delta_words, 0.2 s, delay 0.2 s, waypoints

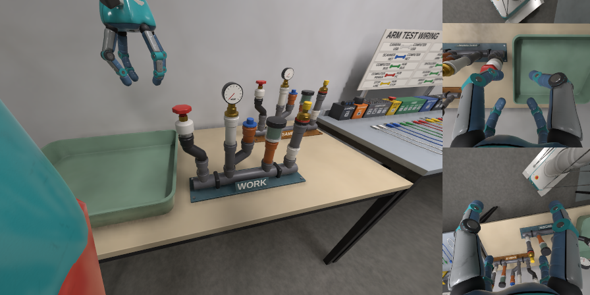R 352 -51 144, 0 100 0, -73 0 68, 126, tips 0 -73 123, 72 0 123, 0 72 123, -72 0 123. L -160 45 336, -1 100 1, -53 0 -85, 59, tips 0 36 123, 36 0 123, 0 -36 123, -36 0 123. Base. Head 43 33. Camera 407, 0 55 84, 100 0 0

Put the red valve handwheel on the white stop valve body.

R left 1 tipaway 0t500500500i500500500m500500500r500500500 L left 35 up 21 near 8 tipaway 0 open 1t500500500i499500500m500500500r500500500 B500500500
